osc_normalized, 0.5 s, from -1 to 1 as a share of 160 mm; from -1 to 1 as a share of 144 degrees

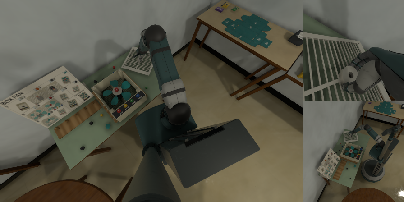R 735 -21 791, 0 0 -100, 100 -6 0, 42, tips 15 16 124, 24 73 125, 6 73 125. Base. Camera -8 152 1573, 34 -13 -93, -37 -93 0

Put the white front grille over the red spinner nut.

[-0.115, 0.016, 0.306, 0.000, 0.000, 0.000, 0.43, 0.000, 0.000, 0.000, 0.000, 0.000, 0.000, 0.000, 0.000, 0.000, 0.000, 0.000, 0.000]
